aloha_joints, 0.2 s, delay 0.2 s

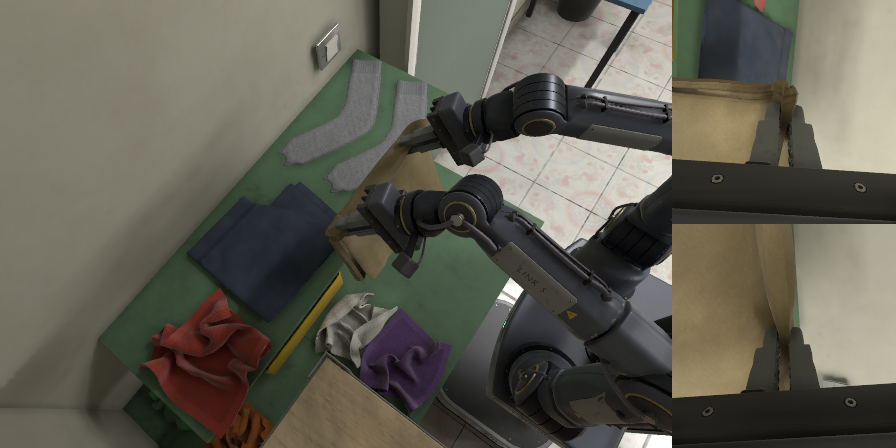R joints -81 21 -54 77 -4 47 -71, 515 18 1399, 72 33 -61, 64 0 76, 7. L joints -94 24 -86 81 -28 57 115, 516 210 1399, 72 34 -61, 64 0 77, 7. Torso joints 593. Base. Camera 308 411 2070, 31 -27 -91, -80 -59 -10
[-1.647, 0.412, -1.497, 1.420, -0.497, 0.992, 2.015, 0.06, -1.409, 0.366, -0.940, 1.341, -0.063, 0.827, -1.240, 0.07, 0.593, 0.000, 0.000, 0.000]

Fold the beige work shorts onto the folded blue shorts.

[-1.681, 0.406, -1.521, 1.430, -0.510, 0.994, 2.026, 0.04, -1.436, 0.354, -0.952, 1.351, -0.083, 0.827, -1.225, 0.05, 0.593, 0.066, 0.003, 0.000]
